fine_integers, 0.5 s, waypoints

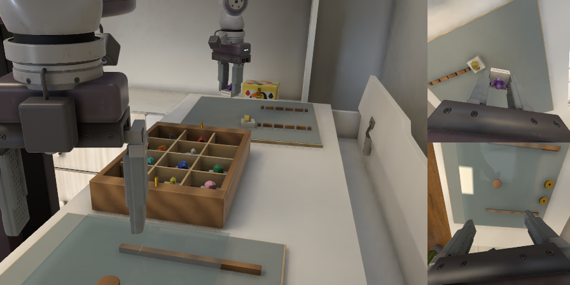R 341 -480 172, 0 0 -100, 96 27 0, 94. L 340 292 106, 0 1 -100, -87 49 0, 35. Base. Camera 519 -747 361, -19 91 -37, 98 22 2
34145,-47968,17188,18953,25007,11,9400,34046,29224,10626,-15865,27095,103,3473,0,0,0

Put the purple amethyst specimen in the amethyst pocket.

34140,-48024,17153,18958,25012,27,9400,36458,16236,10546,-8023,30392,-24,2485,10,0,0
